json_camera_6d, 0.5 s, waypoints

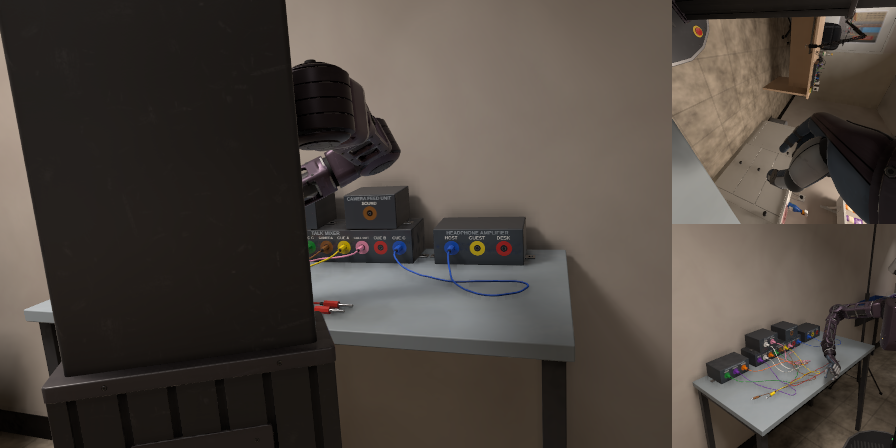R -310 123 1023, -68 62 39, -33 22 -92, 15, tips 12 20 105, 13 59 105, 6 36 62, -8 33 56, -18 33 50. Base. Camera 363, -8 -98 -19
{"arm": {"position": [-0.310, 0.123, 1.023], "rotation": [0.655, 0.753, -0.060, -0.334, 0.217, -0.917], "gripper": 0.015, "thumb": [0.012, 0.020, 0.105], "index": [0.013, 0.059, 0.105], "middle": [0.006, 0.036, 0.062], "ring": [-0.008, 0.033, 0.056], "little": [-0.018, 0.033, 0.050]}, "base": [0.000, 0.000, 0.000]}

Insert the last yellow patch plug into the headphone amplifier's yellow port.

{"arm": {"position": [-0.393, 0.140, 0.963], "rotation": [0.689, 0.718, 0.096, -0.076, 0.203, -0.976], "gripper": 0.015, "thumb": [0.012, 0.020, 0.105], "index": [0.012, 0.059, 0.105], "middle": [0.005, 0.036, 0.062], "ring": [-0.008, 0.033, 0.056], "little": [-0.018, 0.033, 0.050]}, "base": [0.000, 0.000, 0.000]}
